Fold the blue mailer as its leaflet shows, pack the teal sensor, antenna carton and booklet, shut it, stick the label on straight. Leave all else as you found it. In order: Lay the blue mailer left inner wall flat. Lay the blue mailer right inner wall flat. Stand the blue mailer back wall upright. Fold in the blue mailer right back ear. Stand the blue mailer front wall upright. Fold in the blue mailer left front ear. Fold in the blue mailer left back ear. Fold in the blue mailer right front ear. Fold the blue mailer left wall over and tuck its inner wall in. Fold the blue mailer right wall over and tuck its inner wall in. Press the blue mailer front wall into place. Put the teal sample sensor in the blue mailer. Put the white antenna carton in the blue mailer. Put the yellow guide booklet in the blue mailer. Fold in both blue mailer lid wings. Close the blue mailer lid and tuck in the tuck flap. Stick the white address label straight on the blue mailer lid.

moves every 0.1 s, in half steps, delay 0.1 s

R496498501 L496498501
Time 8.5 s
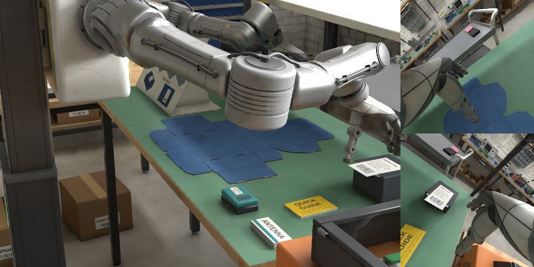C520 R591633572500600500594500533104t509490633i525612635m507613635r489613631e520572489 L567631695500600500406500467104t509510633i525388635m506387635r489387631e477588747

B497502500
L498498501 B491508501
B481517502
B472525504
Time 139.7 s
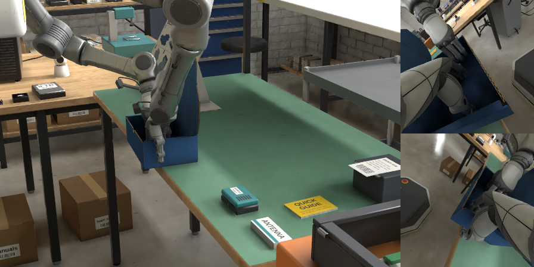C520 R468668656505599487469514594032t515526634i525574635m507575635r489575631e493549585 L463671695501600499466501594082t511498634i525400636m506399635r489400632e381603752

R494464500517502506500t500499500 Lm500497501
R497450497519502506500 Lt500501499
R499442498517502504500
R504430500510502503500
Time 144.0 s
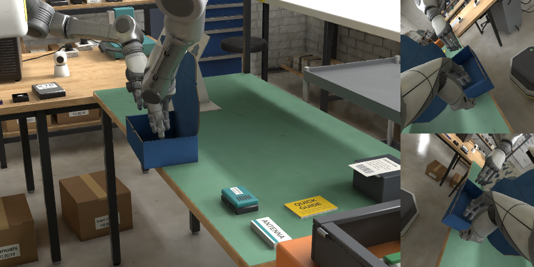C520 R464648651513599500484502599035t514525634i525577636m506577635r489576631e489546561 L446647713510599506458498591039t514477634i525422636m506422636r489421632e357591771

R371516499506532470500m500499500e461634515 L390514430510470475500t500498500m500502500
R404542519504522482500 L420532436508478482500t500498499i500504499
R437572532501510491500 L457554443505488490500t501488497i499508498m500505498
R472592528e467580538 L485578459t500499500i500500499m500501500e479540450
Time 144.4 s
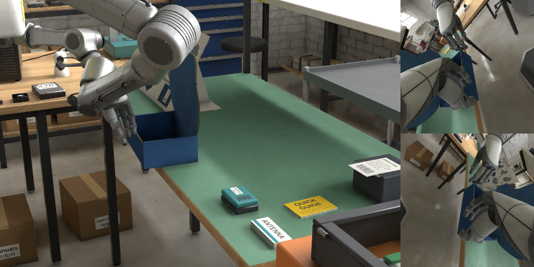C520 R444655653527596500501500600034t514525634i525576635m506576635r489576631e481571566 L430653700522597515443500582031t515473633i525426635m506425635r489424632e336599762

R495590515e472556523 L498590473t500496500i500502500m500502500e497530463
R509566507 L507576489t499505502i501496501m500498501e509520478
R519538506 L515554499e517512489
R529516508500498500500 L521528505e525506497
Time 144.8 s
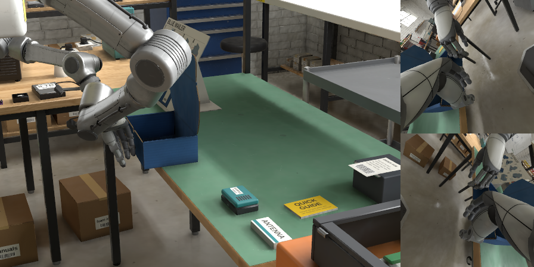C520 R445670656527596499501500600034t514525634i525576635m506576635r489576631e477579569 L431669697521597515443500582031t515473634i525426635m506425635r489424632e337604756

R538506511500496500500 L531510508500498500500e530506500
R552500513500494500500 L542502510502496499500t500501500e536506499
R561498514500494500500 L552500513502494499500e542508497
R565498514502494499500r499501500 L556498513499492498500e545508494
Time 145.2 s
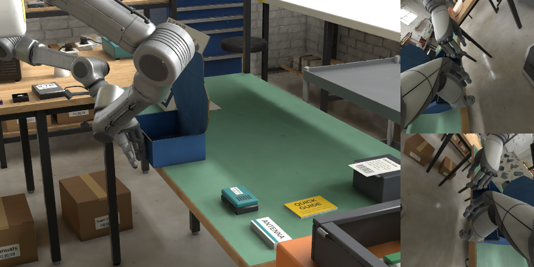C520 R455670659527596500497501600034t514525634i525576635m506576635r489576631e481574570 L440670699521596516441500581033t515474634i525425635m506425635r489424632e344605756

R555498511503494501500 L554496512500492500500
R534494504501494502500 L534494504500494500500
R508488499i500501500m500501500 L512486498500494500500
R484468491500500500500 L481470490
